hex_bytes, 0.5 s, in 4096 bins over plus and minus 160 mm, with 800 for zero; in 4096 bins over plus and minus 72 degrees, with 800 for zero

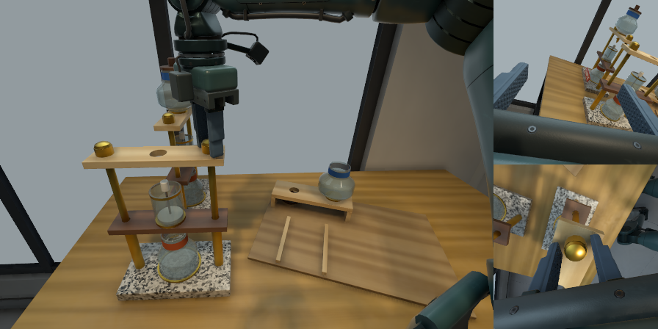R -61 158 359, 0 100 0, 57 0 -82, 36. L -417 193 106, 8 7 99, 98 -16 -7, 110. Base. Head -28 29. Camera 462, 0 48 88, 100 0 0

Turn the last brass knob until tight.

7FE7FF7FC7FC805196ABE800800800800800800000800800800800800
